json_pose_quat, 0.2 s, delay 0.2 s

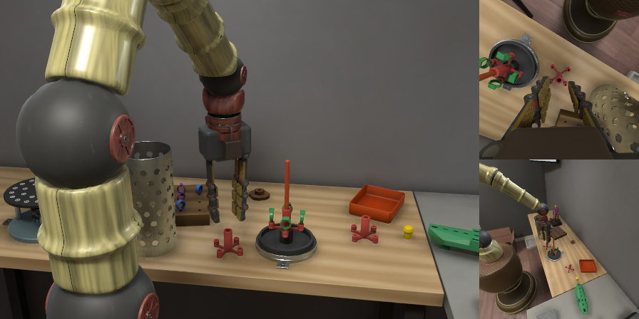R 449 -201 93, 1 -1 -100, -24 97 -1, 36. Base. Camera -527 -82 606, 91 -14 -38, -15 -99 0
{"arm": {"position": [0.449, -0.201, 0.093], "rotation": [0.002, -0.122, 0.992, -0.006], "gripper": 0.036}, "base": [0.000, 0.000, 0.000]}

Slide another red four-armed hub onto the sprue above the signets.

{"arm": {"position": [0.447, -0.199, 0.081], "rotation": [0.002, -0.130, 0.992, 0.000]}}
